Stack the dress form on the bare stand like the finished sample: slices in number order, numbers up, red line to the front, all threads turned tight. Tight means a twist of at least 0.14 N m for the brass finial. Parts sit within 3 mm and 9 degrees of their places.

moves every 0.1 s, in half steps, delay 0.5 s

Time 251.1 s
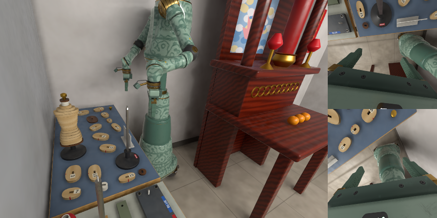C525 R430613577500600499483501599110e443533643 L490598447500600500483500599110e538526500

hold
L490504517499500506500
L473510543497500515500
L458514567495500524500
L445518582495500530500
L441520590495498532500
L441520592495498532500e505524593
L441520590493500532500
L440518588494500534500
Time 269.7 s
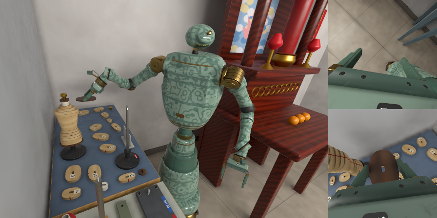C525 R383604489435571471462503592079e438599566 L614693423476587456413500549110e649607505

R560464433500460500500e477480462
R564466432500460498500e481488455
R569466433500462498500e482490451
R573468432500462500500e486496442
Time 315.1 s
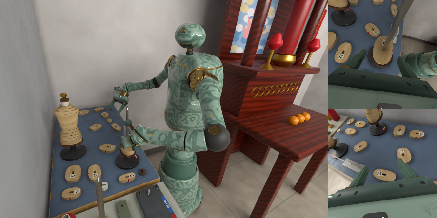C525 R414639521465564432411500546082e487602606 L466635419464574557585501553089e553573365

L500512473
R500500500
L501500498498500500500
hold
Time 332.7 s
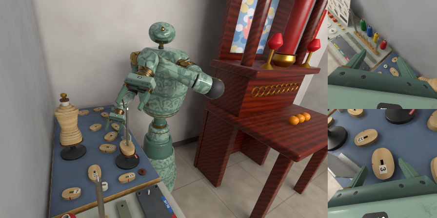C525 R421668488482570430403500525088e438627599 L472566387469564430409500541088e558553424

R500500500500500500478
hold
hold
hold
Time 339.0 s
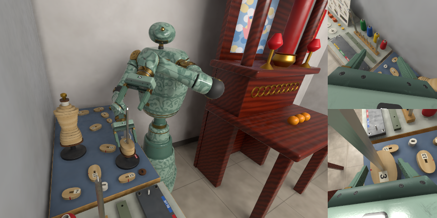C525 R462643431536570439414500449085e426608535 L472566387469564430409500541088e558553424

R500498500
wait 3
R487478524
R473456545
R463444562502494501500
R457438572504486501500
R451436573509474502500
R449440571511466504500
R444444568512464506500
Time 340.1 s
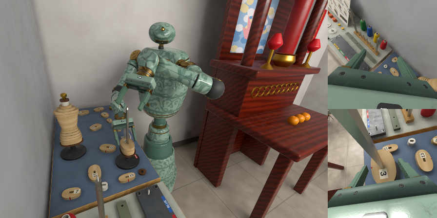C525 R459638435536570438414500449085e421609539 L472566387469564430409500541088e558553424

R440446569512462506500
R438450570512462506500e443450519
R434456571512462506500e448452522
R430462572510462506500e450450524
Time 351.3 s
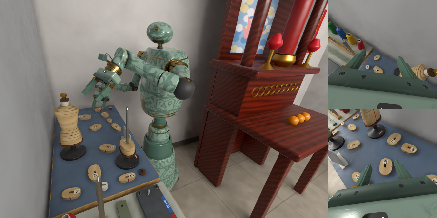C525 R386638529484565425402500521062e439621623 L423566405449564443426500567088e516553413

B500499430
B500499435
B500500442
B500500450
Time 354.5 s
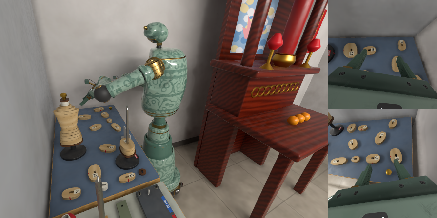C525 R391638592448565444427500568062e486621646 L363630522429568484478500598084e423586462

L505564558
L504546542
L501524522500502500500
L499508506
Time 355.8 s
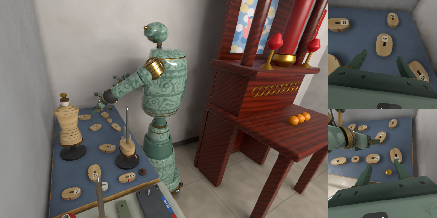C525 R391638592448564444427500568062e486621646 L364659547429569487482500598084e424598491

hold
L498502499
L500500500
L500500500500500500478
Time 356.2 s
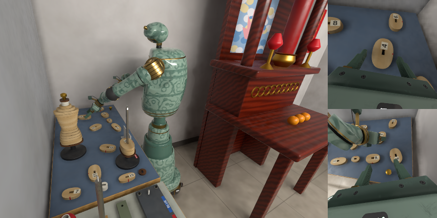C525 R391638592448565444427500568062e486621646 L349669546430570482475500597084e426597505

hold
hold
hold
L500498500
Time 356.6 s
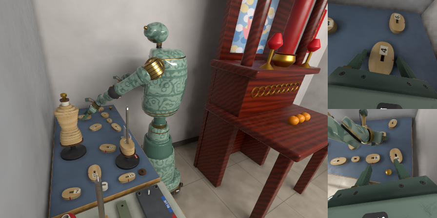C525 R391638592448565444427500568062e486621646 L347671545431570482475500597084e426597508

L500498500500500500495
L500492500
L500468500500502500500e483484469
L501440496500506500500e472476443
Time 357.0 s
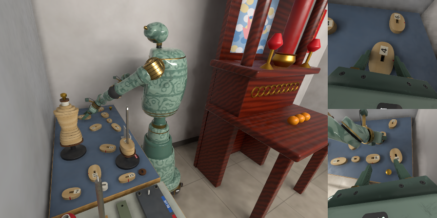C525 R391638592448565444427500568062e486621646 L347671545431570482475500597065e426597508

L509420488500516500500e471470408
L517408478502528500500e473462383
L527408467500534500500e481456373
L534414459500536498500e492452379
L538422458500538498500e502450385
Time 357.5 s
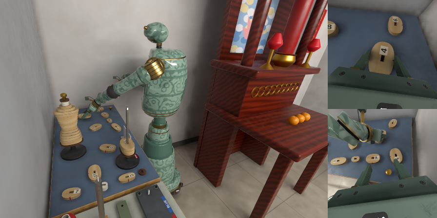C525 R391638592448564444427500568062e486622646 L347664545430570483477500597065e423594501

L540424458500538498500e510446393
L543430455500536498500e518446401
L545430455500536498500e527442403
L545430457500536498500e534442408
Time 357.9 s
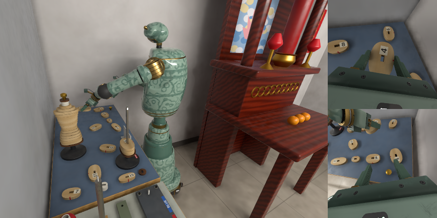C525 R391638592448564444427500568062e486621646 L352645539429570500500500600065e419586476

L545432457500536498500e542442414
L548432458500538500500e549442419
L548434458500538500500
L550434458500538500500
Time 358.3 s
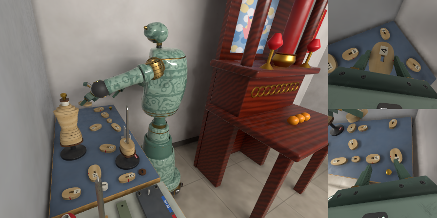C525 R391638592448564444427500568062e486621646 L361630529432571519527500596065e422574453

L550432460502538500500
L552432459502536500500
L552432459500536500500
L552432459500538500500
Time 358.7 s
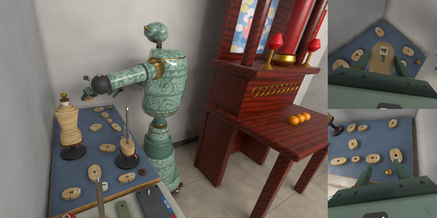C525 R391638592448564444427500568062e486622646 L371616520440571536552500585065e432562436

L552432459502538500500
L553430461502538501500
L555430461502538501500
L555432461502538501500
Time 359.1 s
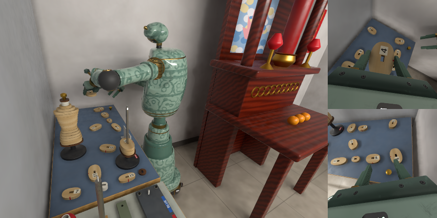C525 R391638592448564444427500568062e486622646 L382601511452571551573500569065e447552423

L553434461502536500500
L544444467502530500500
L533458476502522500500
L517478486500512500500
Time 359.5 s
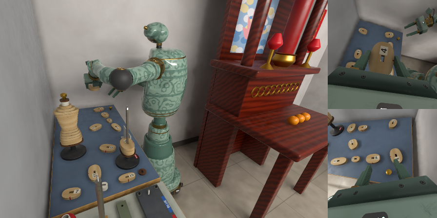C525 R391638592448564444427500568062e486622646 L394587503467571563589500546065e462549416

L505490495500506500500
hold
hold
hold
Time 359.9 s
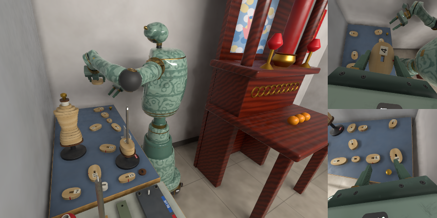C525 R391638592448564444427500568062e486622646 L404576496481570569597500526065e470549414

B497503503
B493508508
B488513514
B483519520
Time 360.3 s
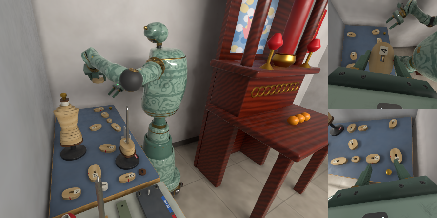C525 R391638592448565444427500568062e486622646 L404574495483570570597500524065e470549414

B479523525
B474527529
B472530532
B470531534
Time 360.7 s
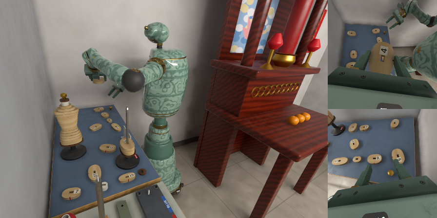C525 R393639586449564443425500566062e486622642 L408575490482570569597500526065e476549410

B470531535
B470531534
B471530532
B474528530
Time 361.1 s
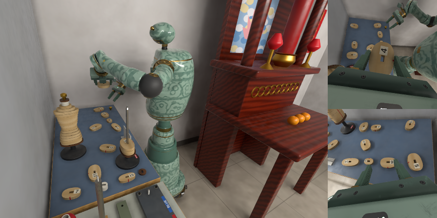C525 R400638565454564439420500560062e489622628 L424574470476570568594500534065e498549397

B478525526
B481520521
B486515516
B491510511
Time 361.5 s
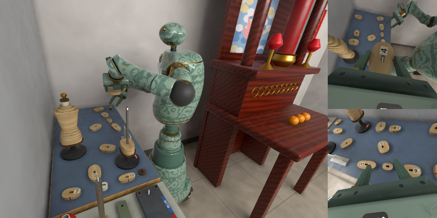C525 R412638540461565434414500551062e493622613 L445574449469570565590500543065e526549383

hold
hold
hold
hold
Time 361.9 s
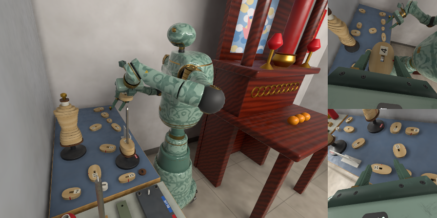C525 R421638525465565432411500546062e497622603 L460574435465569563587500549065e545549376

hold
hold
hold
hold
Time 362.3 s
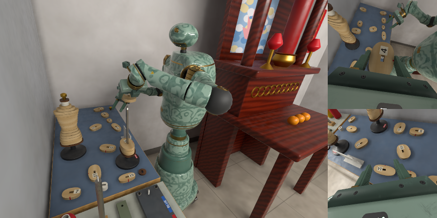C525 R422639523466565432411500545062e497622602 L461575434464570562587500550065e547549375

hold
hold
hold
hold
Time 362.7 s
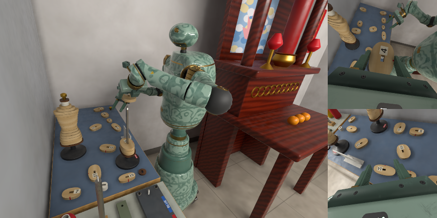C525 R422638523466565432411500545062e497622602 L461574434464570562587500550065e547549375

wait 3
L493520497
L489540496
L491544498500498500500
L498538499
L502534500
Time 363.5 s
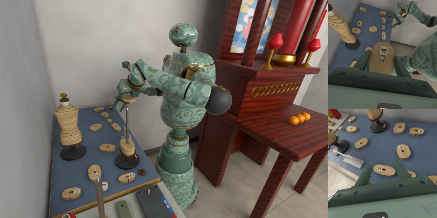C525 R422638523466565432411500545062e497622602 L461574434464570562587500550065e547549375

L502534501
L500538500
L500548500
L502570500
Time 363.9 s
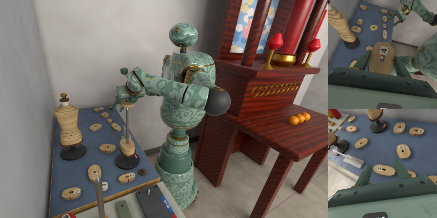C525 R422638523466565432411500545062e497622602 L459583434464570562586500551065e547550375

L500592502
L500602502
L500606502
L500606502
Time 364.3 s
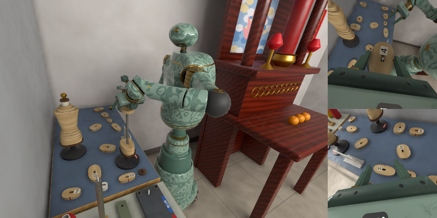C525 R422638523466565432411500545062e497622602 L459592434464570562586500551065e547552375

L500604502e467520501
L500594502
L500582502
L500562502
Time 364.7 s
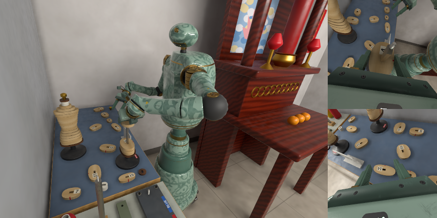C525 R422638523466565432411500545062e497622602 L459614434464570562586500550065e544556375

L500536502500500500516
L500516502
hold
L500500500
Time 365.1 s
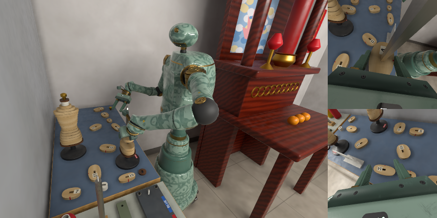C525 R422638523466565432411500545062e497622602 L460635434464570562586500550065e537561376

hold
hold
R519520520504510499500 L512480479500500500529
R536542541507520496500 L524460460
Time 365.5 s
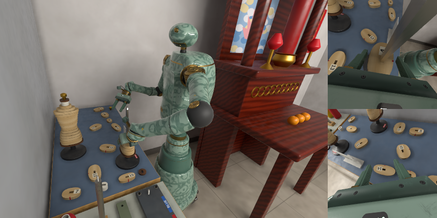C525 R422638523466565432411500545062e497622602 L460640434464570562586500550081e535563376

R552556556509526494500 L531440450500496500500
R560564562509530494500e604504507 L526428453500490500500
R560568566511532493500e615500498 L505414476500486500500
R561570568510532491500e609492493 L486406503500482498500
R561570568510532489500 L470402519500478498500
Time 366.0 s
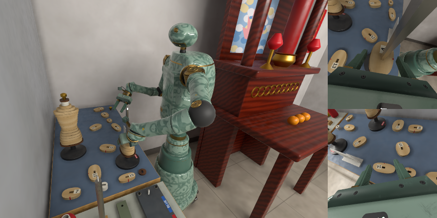C525 R425643528462567436414500551062e504622604 L462636429464570562586500550110e540561376

R563570568508534490500 L463406527500478500500
R563570568508534490500 L458410532500478500500
R563570568508532490500 L453416536500476498500
R563570568508532490500 L444424540501472498500
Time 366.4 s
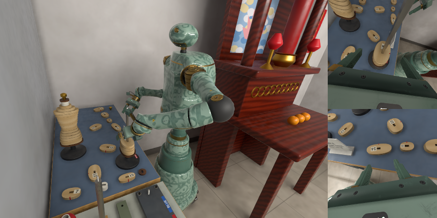C525 R438657541453573451428500569062e527622604 L464618424458570557581500559110e552555376

R565570567507532488500 L438434543502470500500
R564568565507532488500 L445456535500474500500
R562564564506532488500 L457476526500480500500e445490502
R553554553504526491500 L475490514e471490500
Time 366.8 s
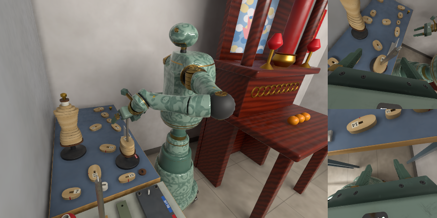C525 R452672556449579467447501584062e546617601 L455599430449571549569500572110e548553375

R540540540503520493500
R521522522503512495500
hold
hold
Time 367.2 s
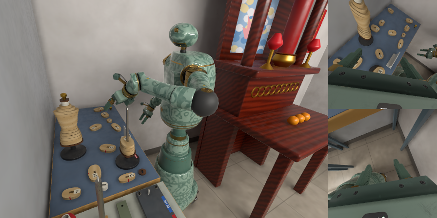C525 R465687570450585483468501595062e558613594 L443588438441571538554499584110e534551375

hold
hold
hold
L502500500
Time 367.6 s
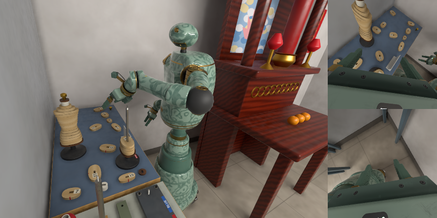C525 R471693575451587489477500597062e561612591 L442588439441571538553499585110e533550376

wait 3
B501498497
B504494487
R500500502 B508487474
B512480461
L497500505 B516474449
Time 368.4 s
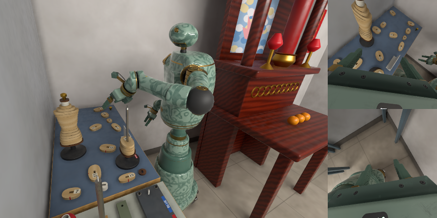C525 R471692575451587489477500597062e561612591 L442588439441571538553499585110e533551376

B518469440
B520465431
B522462426
B522461425
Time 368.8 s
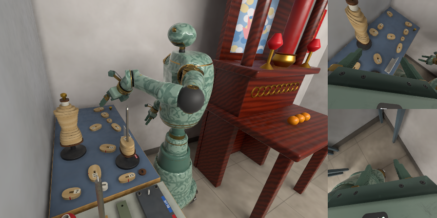C525 R471692585451587493485500599062e563612594 L433588450443571542559499581110e519551381

B522462426
B521464429
B519466435
B517471444
